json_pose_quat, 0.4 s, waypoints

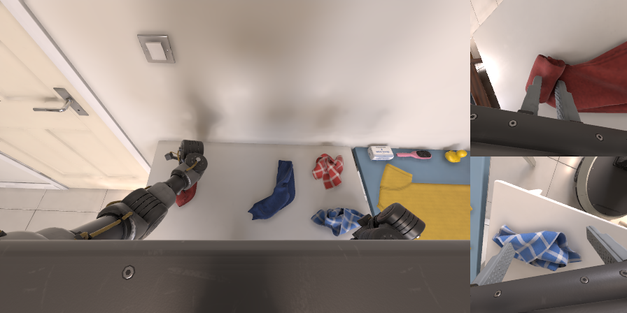R 235 -421 862, 0 0 -100, -51 86 0, 110. L 427 225 795, -41 32 -85, 67 -52 -53, 22. Base. Head 0 60. Camera 117 0 1609, 50 0 -87, 0 -100 0
{"right": {"position": [0.235, -0.421, 0.862], "rotation": [0.001, -0.265, 0.964, -0.001], "gripper": 0.110}, "left": {"position": [0.427, 0.225, 0.795], "rotation": [0.246, -0.864, -0.423, 0.119], "gripper": 0.022}, "base": [0.000, 0.000, 0.000], "head": [0.000, 1.046]}

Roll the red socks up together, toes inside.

{"left": {"position": [0.429, 0.224, 0.797], "rotation": [0.226, -0.869, -0.426, 0.110]}}
